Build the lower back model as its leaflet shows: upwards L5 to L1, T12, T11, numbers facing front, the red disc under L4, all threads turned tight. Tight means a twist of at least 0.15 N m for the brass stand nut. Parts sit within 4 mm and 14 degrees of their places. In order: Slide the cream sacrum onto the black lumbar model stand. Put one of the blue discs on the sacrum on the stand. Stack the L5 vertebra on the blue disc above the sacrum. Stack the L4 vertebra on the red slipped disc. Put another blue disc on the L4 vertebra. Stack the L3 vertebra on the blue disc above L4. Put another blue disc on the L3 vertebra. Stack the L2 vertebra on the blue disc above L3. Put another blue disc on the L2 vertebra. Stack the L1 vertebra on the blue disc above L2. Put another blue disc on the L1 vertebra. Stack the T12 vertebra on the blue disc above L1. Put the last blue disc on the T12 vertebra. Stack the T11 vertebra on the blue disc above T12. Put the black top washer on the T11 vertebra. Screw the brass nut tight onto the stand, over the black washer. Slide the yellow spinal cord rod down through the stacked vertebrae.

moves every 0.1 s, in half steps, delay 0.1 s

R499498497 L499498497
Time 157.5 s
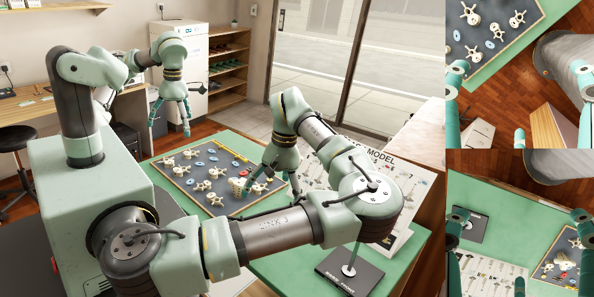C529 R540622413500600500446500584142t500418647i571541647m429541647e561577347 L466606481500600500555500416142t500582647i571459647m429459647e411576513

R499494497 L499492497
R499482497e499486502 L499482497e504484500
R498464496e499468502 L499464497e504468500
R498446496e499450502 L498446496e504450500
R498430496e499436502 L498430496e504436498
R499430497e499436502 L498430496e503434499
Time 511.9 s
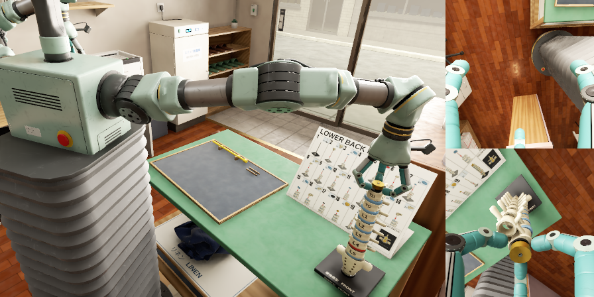C529 R601612407500600501454501411035t500474632i520515632m478514632e531546399 L357579552500600500594500466142t500582647i571459647m429459647e293549543

R497494498500498500500
R497482498500488500500
R496466500500472500500
R492444505501446498500
R486430515501422498500
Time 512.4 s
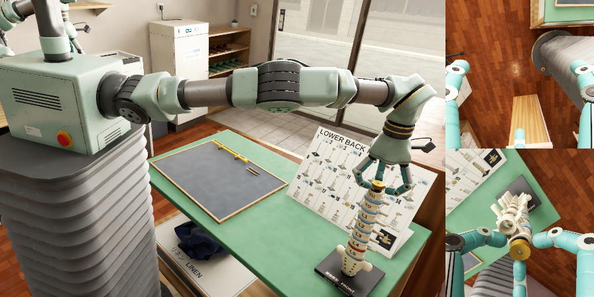C529 R601610407500600501458501409038t500473632i523514632m476514632e531546399 L357579551500600500594500466142t500582647i571459647m429459647e293549543

R469436542503404495500
R453456572507396493500
R436480599510392492500
R425496616512392491500
R419504626515392495500
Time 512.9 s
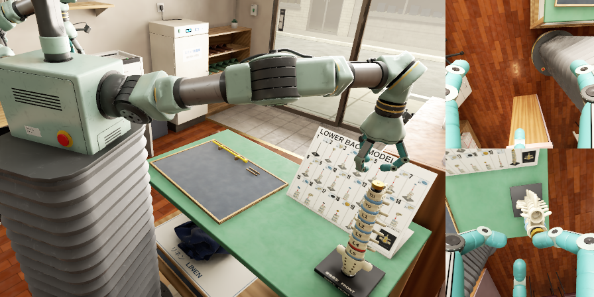C529 R596600416502600504516503401038t500473632i523514632m476514632e527542394 L356579551500600500594500466142t500582647i571459647m429459647e293549543

R419508631517392496500e498530480
R416512631517392496500e508538491
R416516627515392495500e514550497
R412518619514392492500
R408522614514392490500
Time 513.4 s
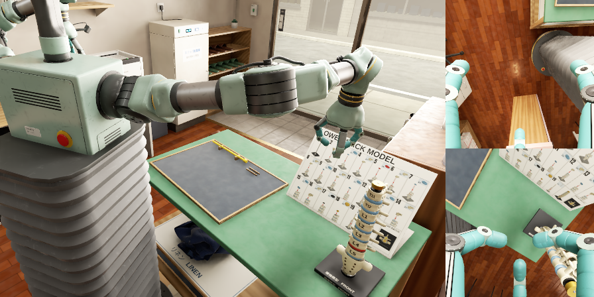C529 R581603441499599514577509437038t500473632i523514632m476514632e525546390 L357579552500600500594500466142t500582647i571459647m429459647e293549543

R405524608516392486500
R403528607517392487500
R405530603517390487500
R405534603519390488500e528552531
R407538600517390487500
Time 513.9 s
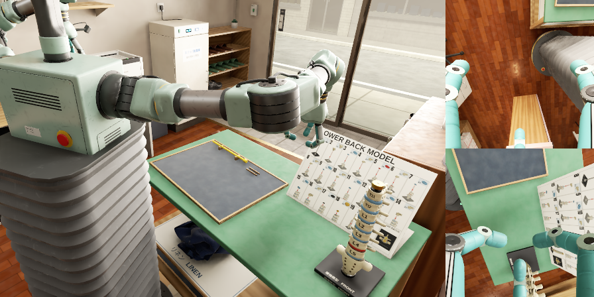C529 R563608462495598521600505504038t500473632i523514632m476514632e528554391 L356579551500600500594500466142t500582647i571459647m429459647e293549543

R409544597516392486500
R412548592517392484500
R415554591517392484500
R419558593517392484500
R424566596515392483500
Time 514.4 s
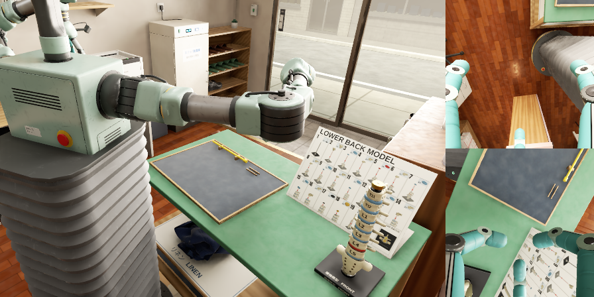C529 R547617481487596524572493569038t500473632i523514632m476514632e534562399 L357579552500600500594500466142t500582647i571459647m429459647e293549543

R429578602513392482500
R440588608511394483500
R450598618507398481500
R462602625503404480500
R474608632498414480500e505586670
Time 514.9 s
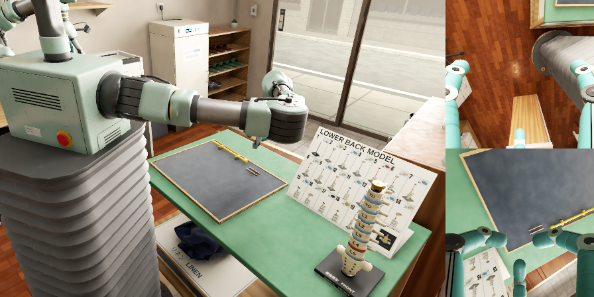C529 R534632501481596520509481598038t500473632i523514632m476514632e541574419 L356579552500600500594500466142t500582647i571459647m429459647e293549543

R484610639497424479500
R493610644494434480500
R496608646491440476500
R498606652490448475500
R498602652490454475500
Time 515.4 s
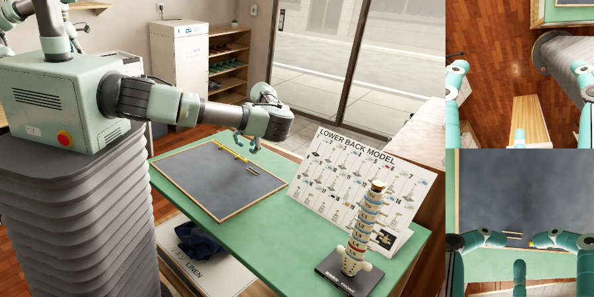C529 R532654527485599508457486589038t500473632i523514632m476514632e539590452 L356579552500600500594500466142t500582647i571459647m429459647e293549543

R498598640490462478500
R498594617494470480500
R498578579495480485500
R500560545
R501534517500496493500
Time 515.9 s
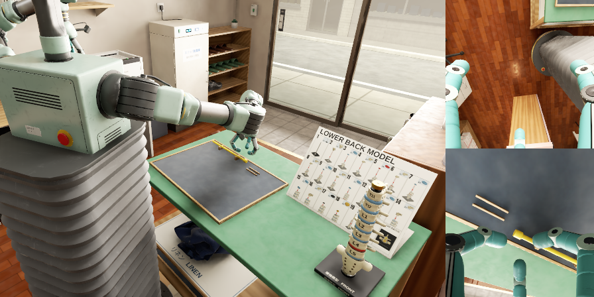C529 R531673553497600500435498576038t500473632i523514632m476514632e523601484 L356579552500600500594500466142t500582647i571459647m429459647e293549543

R502516504
hold
R501500498
hold
hold
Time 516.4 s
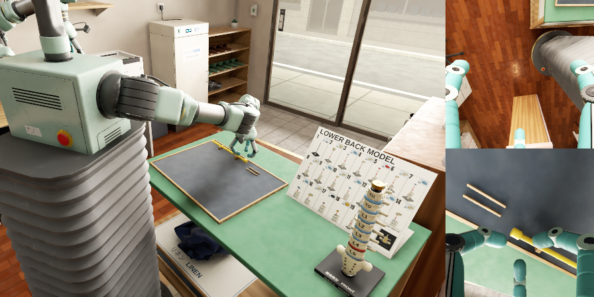C529 R532678556500600499433500574038t500473632i523514632m476514632e519604488 L356579551500600500594500466142t500582647i571459647m429459647e293549543

R499506497t500503500i498498500m503498500
R500518496t500503499i497498499m503498499
R502534497t500502500i498499500m502499500
R502546497t500503499i497498499m503498499
R501546498t500506497i492496496m508496496
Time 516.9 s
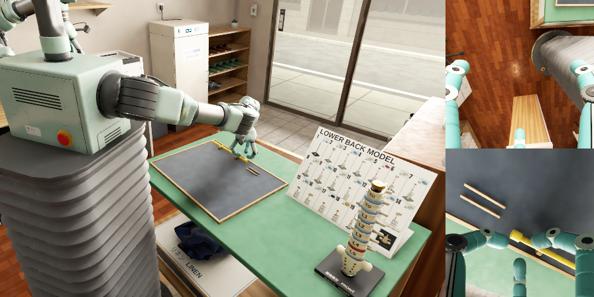C529 R532680556500600499433500574033t500476632i521512632m478512632e518605488 L356579552500600500594500466142t500582647i571459647m429459647e293549543

R499538497t500499500i499499500m501499500
R499522497t500498502i502501502m498501502
hold
Rt500499501
hold
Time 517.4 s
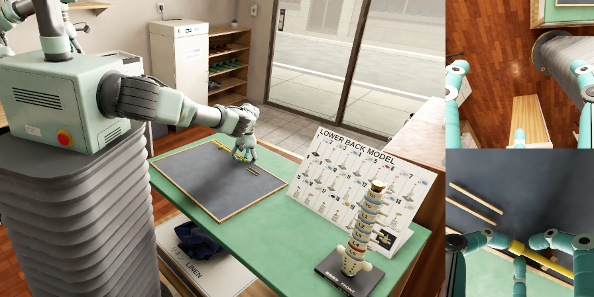C529 R532688556500600499433500574030t500476633i520511632m480511632e515608490 L356579552500600500594500466142t500582647i571459647m429459647e293549543

hold
Rt500506500i496498500m504498500
hold
Ri496498500m505498500
Rt500504500i496497500m505497500
Ri496497500m504497500
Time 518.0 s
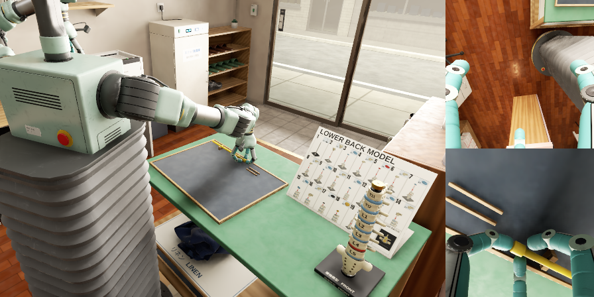C529 R532688556500600499433500574022t500482633i517510633m483510633e515608490 L356579552500600500594500466142t500582647i571459647m429459647e293549543

Rt500503500i496497500m504497500
Rt500499500i498499500m500500499
Rt500502498i497499497m504498497
Rt500504496i493497495m507496495
Rt500506497i493496495m508495495
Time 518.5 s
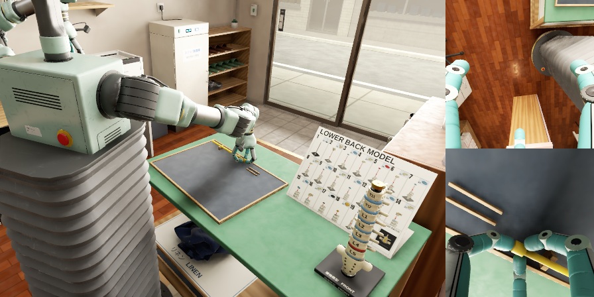C529 R532688556500600499433500574016t500484632i514507632m486508632e515608490 L356579552500600500594500466142t500582647i571459647m429459647e293549543

R499490497t500504498i494497497m506497497
R499476497
R504454493502504501500
R514426490502508501500m506497496
R533408473503518502500i494497496
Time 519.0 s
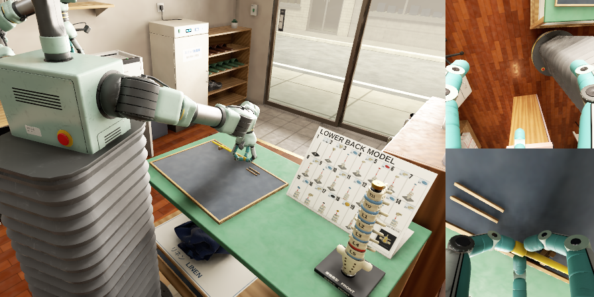C529 R533684556500600500434500575015t500485632i514507632m486508632e516607490 L356579552500600500594500466142t500582647i571459647m429459647e293549543

R558400452507532504500
R571402424508548505500m507496496
R570408402512558507500i493497495m507496495
R548416384513564506500e580448359
R520424373513568506500t500504497i492497495m508495494
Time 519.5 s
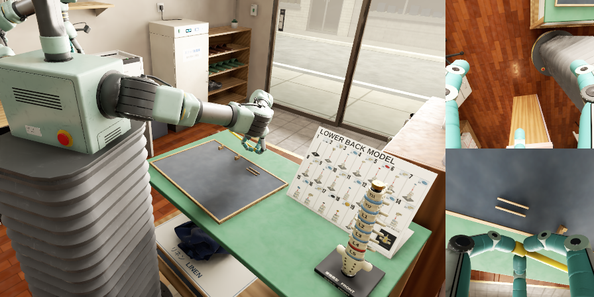C529 R543667545498600505455495589014t500485632i513507632m486508632e528599476 L356579552500600500594500466142t500582647i571459647m429459647e293549543

R487430369514568504500t500505497
R461438370513568506500
R452442373513566506500
R457442379510564506500
R471440388509562508500
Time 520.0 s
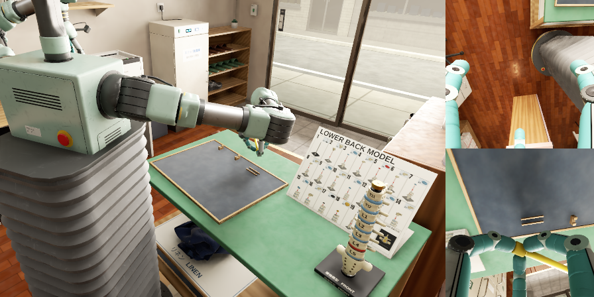C529 R541654521501599515498485599014t500485631i513507632m486507632e540589445 L356579551500600500594500466142t500582647i571459647m429459647e293549543

R482440397508560510500
R493440406508560510500
R498440416509560508500
R503438427510560506500
R507438436510560506500
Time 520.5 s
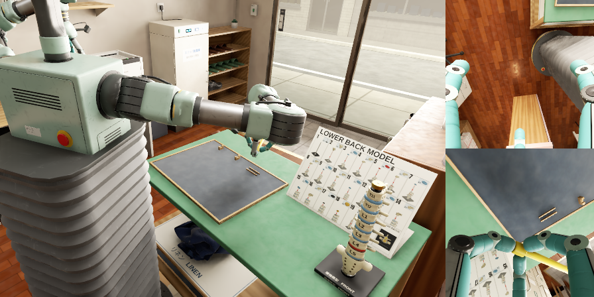C529 R538643503503598520538480591014t500485631i513507632m486507632e541577423 L356579551500600500594500466142t500582647i571459647m429459647e293549543

R507438439510560506500
R503438438509560508500
R495438436507560507500
R488438432506560509500
R485438429505560510500
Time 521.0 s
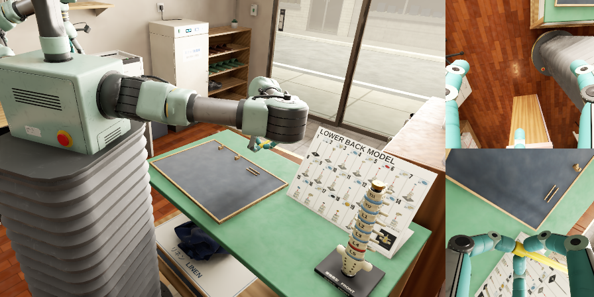C529 R539632491508597524570477567014t500485631i513507632m486507632e538568408 L356579552500600500594500466142t500582647i571459647m429459647e293549543

R488438432505560510500
R495436436507560511500
R504438441507560511500
R515438446508560510500e469472448
R524438449508560510500
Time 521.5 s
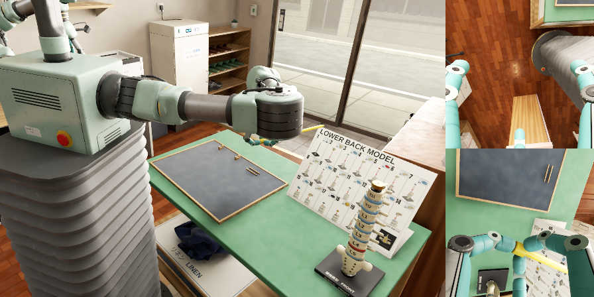C529 R538620479511596525592481533014t500485631i513507632m486507632e532559395 L356579551500600500594500466142t500582647i571459647m429459647e293549543

R529436454508562510500
R525432459508564510500
R514428466508566514500t500504498m509495494
R497420475507570519500
R488414478507574523500e484456492
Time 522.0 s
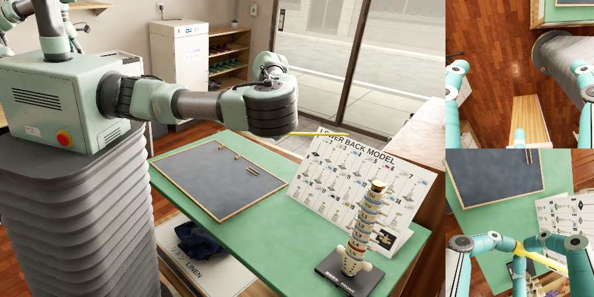C529 R543608471514596525599488492014t500485631i513507632m486507632e526553387 L357579551500600500594500466142t500582647i571459647m429459647e293549543

R485408479509578527500
R495406474511578528500
R509406466515578528500
R524406454516578527500e452442468
R539406442520578524500e444448461
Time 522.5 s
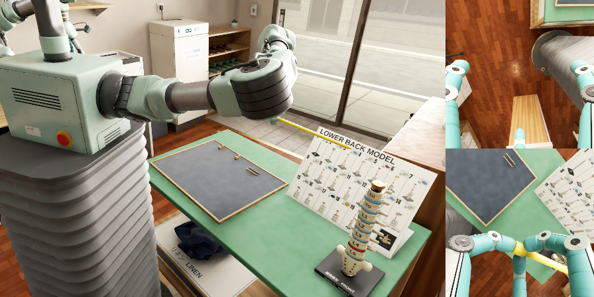C529 R542591466510596525583506444014t500485631i513507632m486507632e521543384 L356579552500600500594500466142t500582647i571459647m429459647e293549543

R553404437523578524500e447454465
R568400443529578525500e453460473
R584394460537576528500e471468489
R598388483548572530500e491476506
R607384494555568529500e505492510
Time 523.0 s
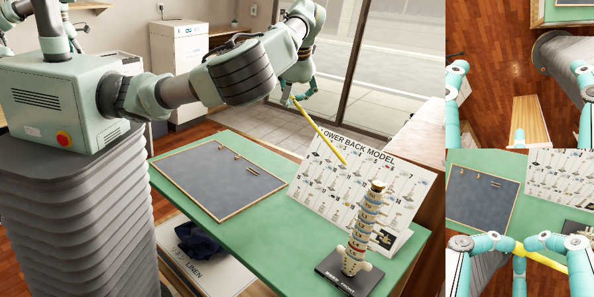C529 R554573457509592538542531415014t500485631i513507632m486507632e511534378 L356579551500600500594500466142t500582647i571459647m429459647e293549543

R607384491561566526500e508504505
R600388475566564520500
R590394454568562512500
R583404431570558506500
R583416412569550498500
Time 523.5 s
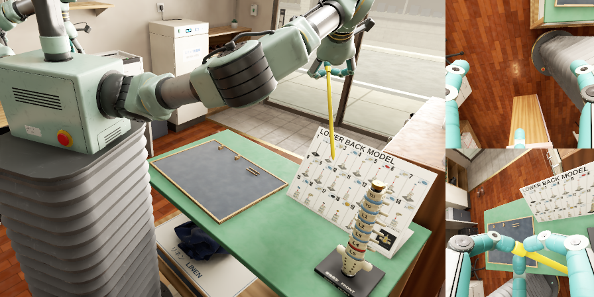C529 R574551455519572567499568427014t500485631i513507632m486507632e511535377 L357579552500600500594500466142t500582647i571459647m429459647e293549543

R589430395565542493500
R598442384564536488500
R601456379560530483500
R598466377559528480500
R587480380556526478500
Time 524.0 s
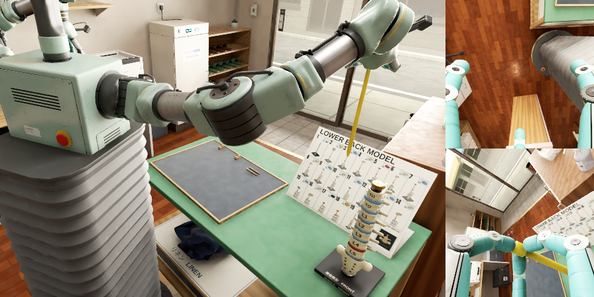C529 R593538435541537583489593464014t500485631i513507632m486507632e509548370 L356579551500600500594500466142t500582647i571459647m429459647e293549543

R573490383554524474500e520616498
R553508399545522476500e516618501 Le503502502
R535528425533516481500
R520542453520510487500
R509544478t500504499i491498495
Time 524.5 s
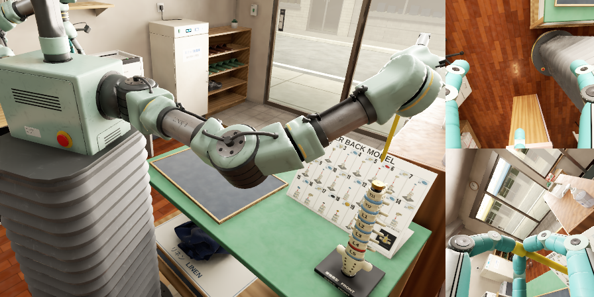C529 R606538415556504583500600496014t500485631i513507632m487507632e512568369 L357579551500600500594500466142t500582647i571459647m429459647e293549543

R501534491
R498518496501502498500
hold
R497500498
hold
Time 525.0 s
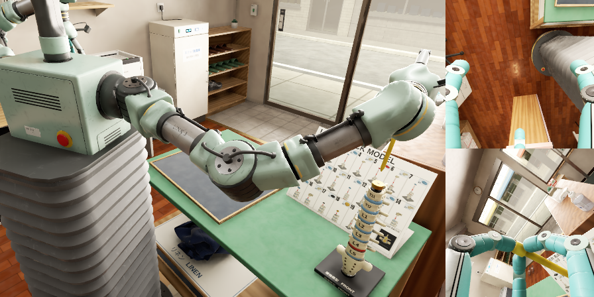C529 R607544414557500582502600499014t500485632i513507632m486507632e511576368 L357579552500600500594500466142t500582647i571459647m429459647e293549543

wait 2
R498494499499500502500
R501494498496500502500
R498492499494498499500
R494492499492498495500e507498507
R490494496493498493500e507508507
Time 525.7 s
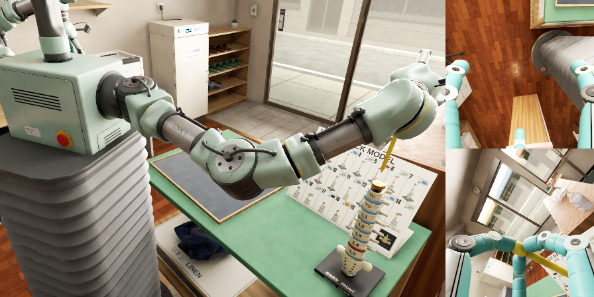C529 R607544414557502582501600497014t500485632i513507632m486507632e512575368 L357579551500600500594500466142t500582647i571459647m429459647e293549543

R487496494494498491500e506516506
Re502514504
hold
hold
hold
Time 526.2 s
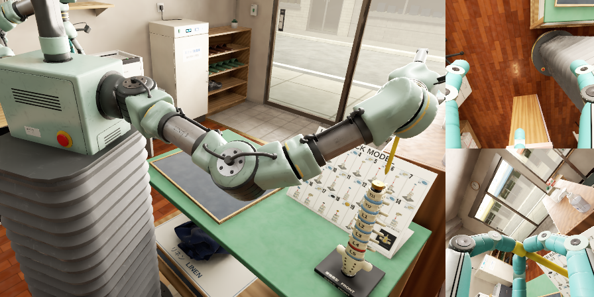C529 R606544413556502583506600493014t500485632i513507632m486507632e512577369 L357579551500600500594500466142t500582647i571459647m429459647e293549543

hold
hold
hold
R495496497
Rt500504497i493497495
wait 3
R498502499
R498510499
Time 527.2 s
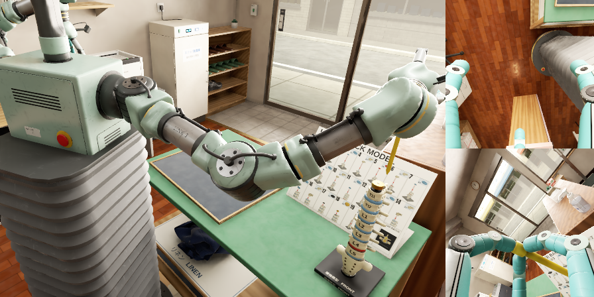C529 R606543413556502583506600493014t500485632i513507631m486507632e512577369 L357579551500600500594500466142t500582647i571459647m429459647e293549543

R497524501500502500500
R497534501
R497544501
R498550499499502502500
R497558498
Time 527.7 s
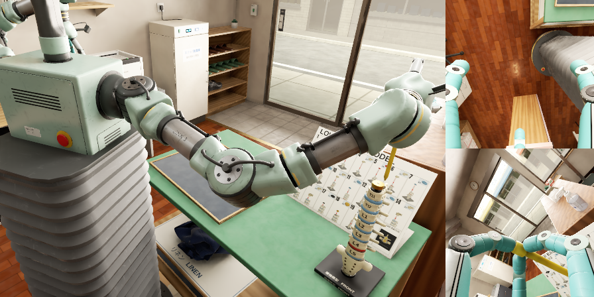C529 R606549414557503582506600493014t500485632i513507631m486507632e511580369 L357579551500600500594500466142t500582647i571459647m429459647e293549543

R497564498i493497496m510496493
R497578498
R497590498
R496604500
R496612500e487574513
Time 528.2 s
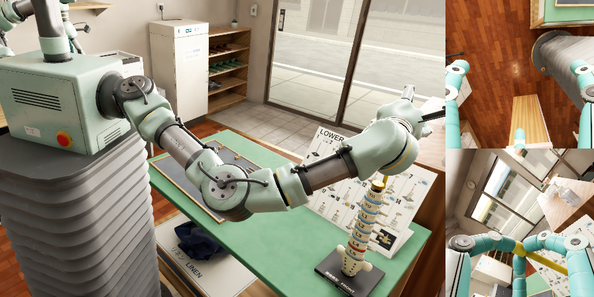C529 R606564414558503582505600493014t500485632i513507632m487507632e508589368 L357579551500600500594500466142t500582647i571459647m429459647e293549543

R497616498
R497616501
R497616501
R497616501
R497610498
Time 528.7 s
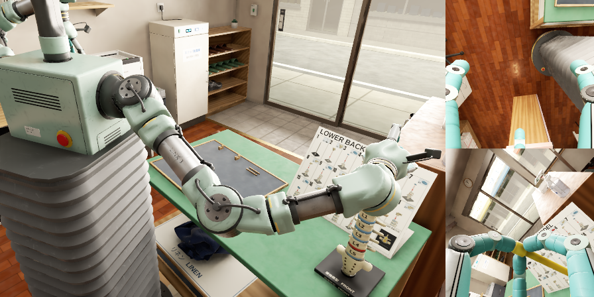C529 R606586414558503582505600493014t500485632i513507632m487507632e505602371 L357579551500600500594500466142t500582647i571459647m429459647e293549543

R497602498
R497586498
R496566500
R497544498
R497526498
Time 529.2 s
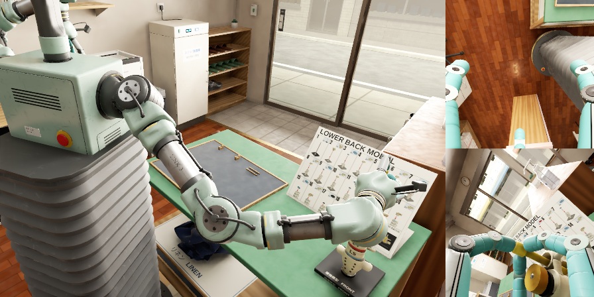C529 R606604414557503582505600493014t500485632i513507632m487507631e504612375 L357579551500600500594500466142t500582647i571459647m429459647e293549543

R497514498
hold
hold
hold
hold
Rt500503499i494499497m507496496
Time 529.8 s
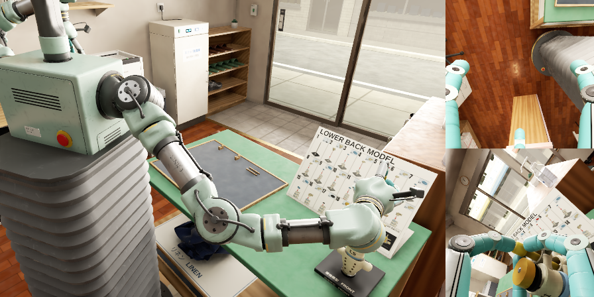C529 R606607413557503582505600492014t500485632i513507632m487507632e504614376 L357579551500600500594500466142t500582647i571459647m429459647e293549543

Rt500501500i498499499m503499499
Rt500499500i501500500m499500500
Rt500498500i502501500m498501500
Rt500497499i502502499m497502499
Rt500496499i502502499
Rt500497500
Ri502501500
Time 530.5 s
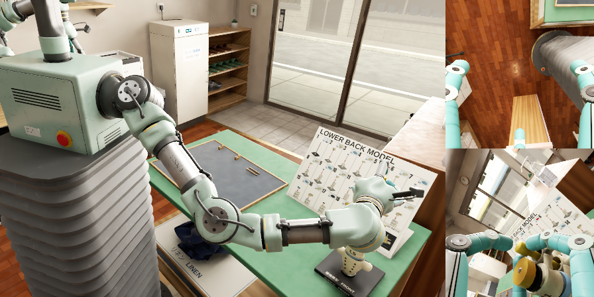C529 R606607414557503582505600492022t500481631i516509631m484509631e504614376 L357579551500600500594500466142t500582647i571459647m429459647e293549543

Ri501501501m499501501
R495490497i501501501m499501501
R494480494i501501501
R490468489t500499501e499498497
R490458486e502500501
R488458485
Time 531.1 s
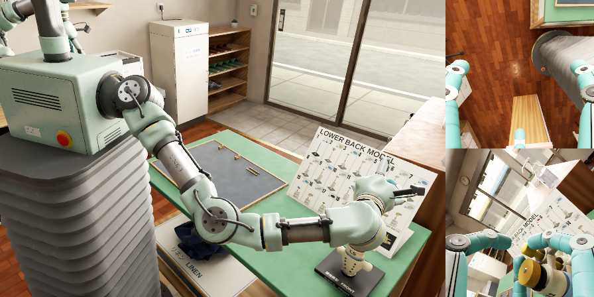C529 R606605413557503582505600492025t500479633i518510632m483510632e503613375 L357579551500600500594500466142t500582647i571459647m429459647e293549543

R491464488
R493476493
hold
R497492498
hold
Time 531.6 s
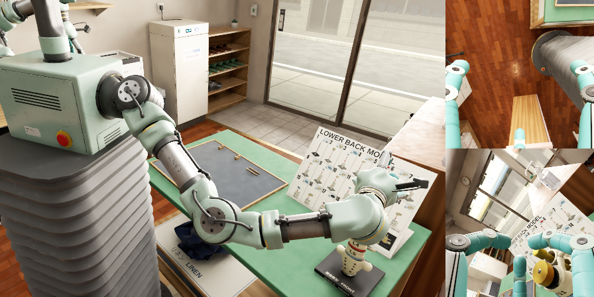C529 R605600411557504582505600492025t500479633i518510632m483510632e503612375 L357579551500600500594500466142t500582647i571459647m429459647e293549543

hold
R490484489t500492500i507505500m492504500
R485472479t500487503i514509507m485509507
R472448461t500483510i520512514m479512514
R460428447t500476513i520511512m480512512e484478473
R453412435t500473510i521512507m479512507e481472470
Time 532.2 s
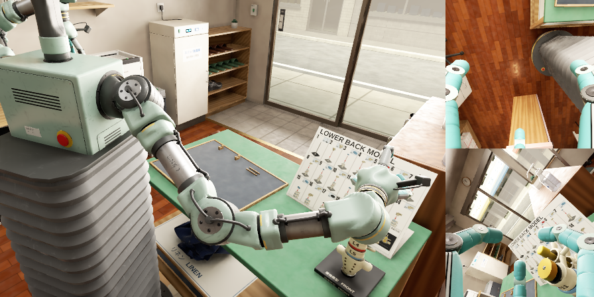C529 R603596408558503582505600492062t500463640i534520643m465520643e502611373 L357579552500600500594500466142t500582647i571459647m429459647e293549543

R451408432t500481504e484474473
R457420440e489476479
R466438456e495482485
R479462473e498488492
hold
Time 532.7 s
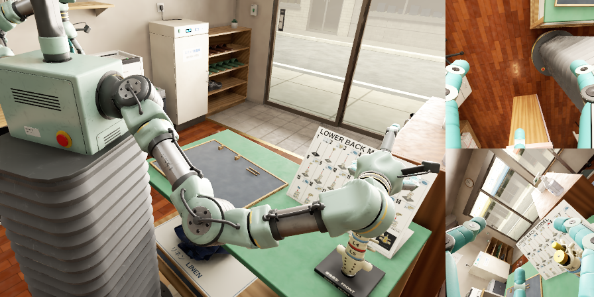C529 R595581397558504582505600492103t500440647i551530647m449530647e499606368 L356579551500600500594500466142t500582647i571459647m429459647e293549543

R494490494
hold
hold
hold
hold
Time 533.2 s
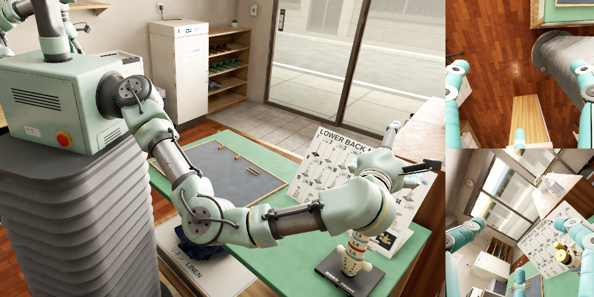C529 R594580396557503582505600492103t500440647i551530647m449530646e499605367 L357579551500600500594500466142t500582647i571459647m429459647e293549543

hold
hold
hold
hold
hold
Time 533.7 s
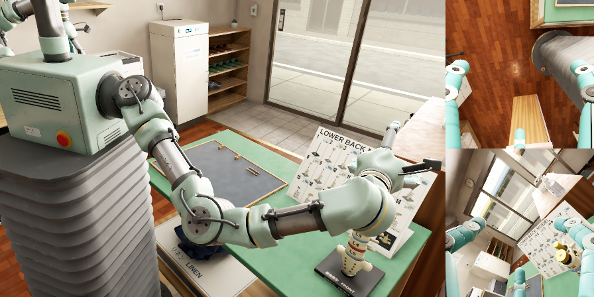C529 R594580396557503582505600492103t500440647i551530647m449530646e499605367 L357579551500600500594500466142t500582647i571459647m429459647e293549543

done
